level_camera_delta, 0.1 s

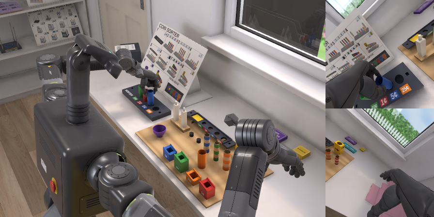R 268 711 740, 0 100 0, 85 0 53, 96, tips 15 -12 123, 21 106 124, 4 106 125, -13 107 122, -28 104 102. L -85 899 1499, 1 100 0, -85 1 -53, 13, tips 15 -28 124, 15 -68 125, 7 -45 65, -10 -42 58, -21 -41 52. Base. Camera 985, -2 55 84, 100 3 0

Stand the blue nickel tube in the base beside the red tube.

R500500500 L500506499500500500487t500494499i501506499m500500500r500500500l500500499 B500500500
